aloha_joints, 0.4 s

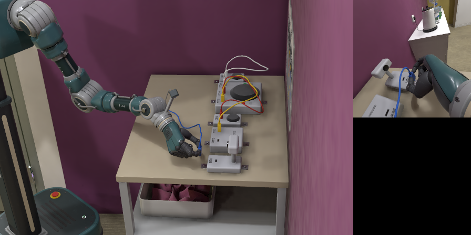R joints 17 11 79 89 -31 -41 85, 224 -765 858, 50 -66 -56, -79 -61 1, 6, tips 18 32 107, 19 61 108, 6 45 62, -10 43 56, -22 42 51. Torso joints 717. Base. Camera -860 -1865 1981, 56 63 -54, 72 -70 -6
[0.291, 0.197, 1.387, 1.561, -0.546, -0.716, 1.490, 0.06, 0.018, 0.032, 0.107, 0.019, 0.061, 0.108, 0.006, 0.045, 0.062, -0.010, 0.043, 0.056, -0.022, 0.042, 0.051, 0.717, 0.000, 0.000, 0.000]

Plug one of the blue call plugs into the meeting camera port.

[0.345, 0.262, 1.388, 1.434, -0.625, -0.653, 1.535, 0.00, 0.019, 0.041, 0.102, 0.020, 0.051, 0.102, 0.006, 0.045, 0.063, -0.010, 0.043, 0.055, -0.022, 0.042, 0.051, 0.717, 0.000, 0.000, 0.000]
